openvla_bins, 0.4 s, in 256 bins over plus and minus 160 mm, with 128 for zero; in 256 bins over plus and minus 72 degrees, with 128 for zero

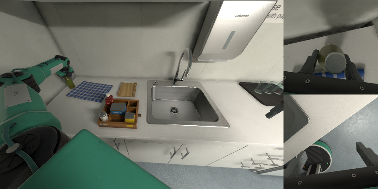R 611 110 391, 0 74 67, 87 33 -36, 110. L -666 -134 850, -39 54 75, 44 -61 66, 53. Base. Camera 562, 0 -74 -68

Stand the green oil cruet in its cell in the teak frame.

128 128 128 128 128 128 255 142 114 108 129 131 130 100 128 128 128
